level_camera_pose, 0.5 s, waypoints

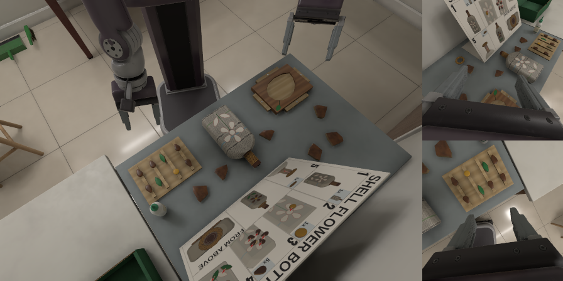R -194 531 284, -7 95 -29, -95 -15 -28, 67. L 231 430 421, -18 60 -78, -92 16 34, 94. Base. Camera 675, -2 92 39, 100 2 0
R452633321493595471405485472067 L558608355482560422408516534094 B500500500

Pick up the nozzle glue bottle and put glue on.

R460644298474567430404473510067 L558608355482560422408516535094 B500501500
